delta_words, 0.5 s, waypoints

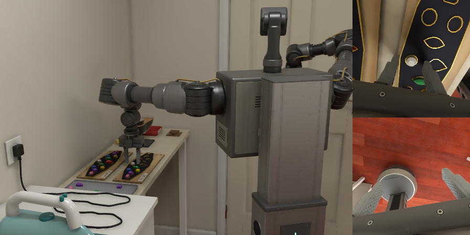R 551 455 1874, 0 100 0, 98 0 19, 110. L -214 647 1748, 0 100 0, 97 0 -23, 44. Base. Camera 679, 0 24 97, 100 2 0

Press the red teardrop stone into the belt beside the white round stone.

R right 0 L up 21 near 3 tipaway 0 B500500500
